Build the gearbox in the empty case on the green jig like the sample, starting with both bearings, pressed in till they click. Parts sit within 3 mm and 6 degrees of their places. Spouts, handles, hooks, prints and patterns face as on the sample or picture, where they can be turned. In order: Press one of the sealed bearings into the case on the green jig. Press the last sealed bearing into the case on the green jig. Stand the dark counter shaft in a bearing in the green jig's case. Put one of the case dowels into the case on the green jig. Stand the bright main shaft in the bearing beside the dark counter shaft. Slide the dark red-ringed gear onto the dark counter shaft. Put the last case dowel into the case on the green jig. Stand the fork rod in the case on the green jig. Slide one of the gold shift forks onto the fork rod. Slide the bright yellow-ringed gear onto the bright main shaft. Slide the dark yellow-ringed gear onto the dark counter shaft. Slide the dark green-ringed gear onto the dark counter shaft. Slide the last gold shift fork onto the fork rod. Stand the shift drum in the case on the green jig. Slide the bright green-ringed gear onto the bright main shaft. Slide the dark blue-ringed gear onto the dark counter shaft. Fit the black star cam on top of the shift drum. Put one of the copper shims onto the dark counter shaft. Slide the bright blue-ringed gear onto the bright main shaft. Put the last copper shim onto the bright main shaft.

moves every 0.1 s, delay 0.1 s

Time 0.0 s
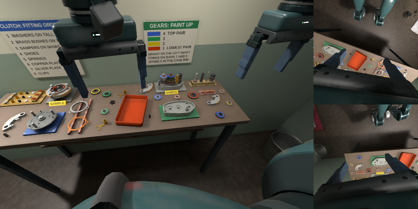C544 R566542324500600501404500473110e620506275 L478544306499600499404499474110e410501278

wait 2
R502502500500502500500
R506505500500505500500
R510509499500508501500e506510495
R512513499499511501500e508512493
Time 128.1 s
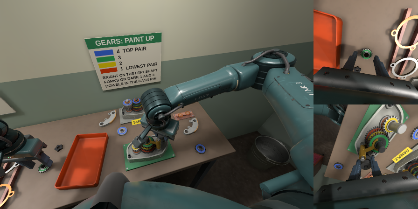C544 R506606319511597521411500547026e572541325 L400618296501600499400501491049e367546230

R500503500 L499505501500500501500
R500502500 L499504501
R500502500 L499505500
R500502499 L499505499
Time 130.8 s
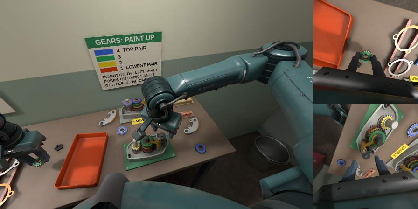C544 R509596318510598519413500550051e579535323 L405607297500600500405500469035e368543234

R544510496494512503500 L539477507500481499500e506493526
R548519496494513504500 L543482507500481500500e509496532
R547524496494513504500 L544487507499481500500e511498534
R544526495494512504500 L544490507500481499500e515497536
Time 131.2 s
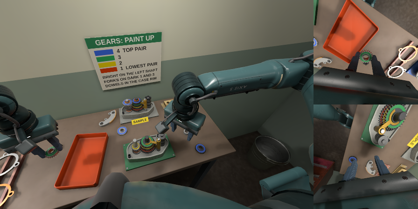C544 R528601316507599509424500565051e601539311 L422598300500600500417500444035e372540247

R540528496495512505500 L545493507500481499500
R533529496496511505500 L546494507500481500500
R519523498497508503500 L545493508500481500500
R509517499498504501500 L545494508500481500500
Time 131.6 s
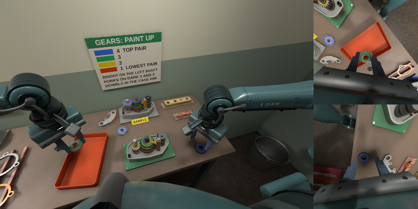C544 R544613314501600501436500577051e615543297 L442595303500600499436499423035e380540264

R503508500 L545495507500481499500
R501502500500501500500 L545496507500481499500
L545497507500481500500
L544499507501482500500
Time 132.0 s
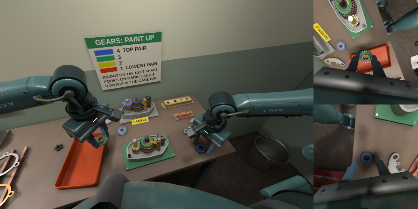C544 R545616314501600500438500578051e616543297 L461593306500600499461499408035e394540278

L545501507501482500500
L540505506500483499500
L529509504500486499500
L515510503500491500500
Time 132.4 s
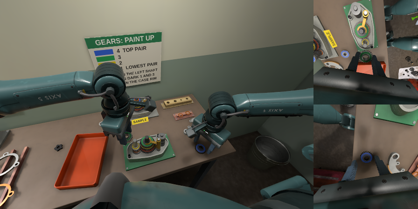C544 R545616314501600500438500578051e615543297 L479594308500600499486499401035e408541287

L506505501500496500500
hold
L500500500
hold
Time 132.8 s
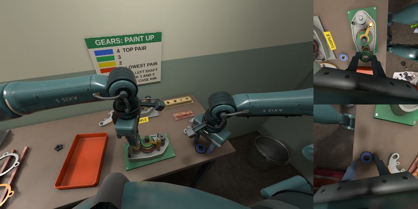C544 R545616314501600500438500578051e616543297 L482596309500600499491499400035e410542288

L500501500
R500502501 L500503500
R500504501500500501500 L499504499
R499505501 L499505500
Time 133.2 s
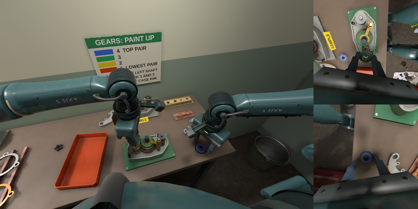C544 R545617315500600500438500578051e615543297 L482597309500600499491499400035e410542288

R500505500 L500506500
R500505500 L500506500
R500505501 L500505500
R499505501 L500505500
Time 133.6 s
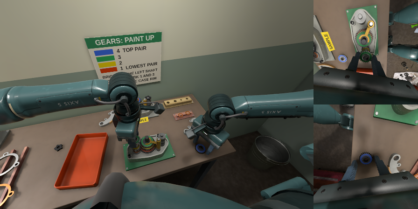C544 R545619315500600500438500578051e615544297 L482600309500600499491499400035e409544288

R500505500 L500505500
R500505500 L500505500
R500505500 L500505500
R500505500 L500506500
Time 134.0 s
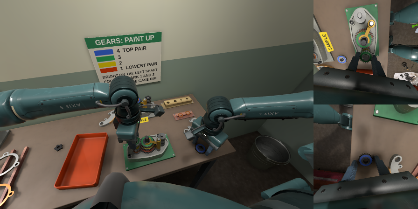C544 R545621315500600500438500578051e615545297 L482602309500600499491499400035e410545288

R500504500 L500506500e500500500
L500506500e500500500
L500505500e500501500
L500505500
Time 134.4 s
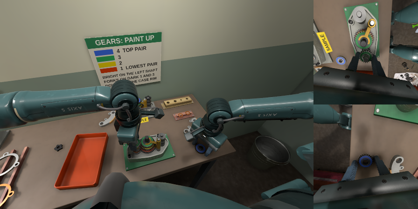C544 R545622315500600500438500578051e615545297 L482605309500600499491499400035e410545288

L500505500
L500505500
L500505500
hold
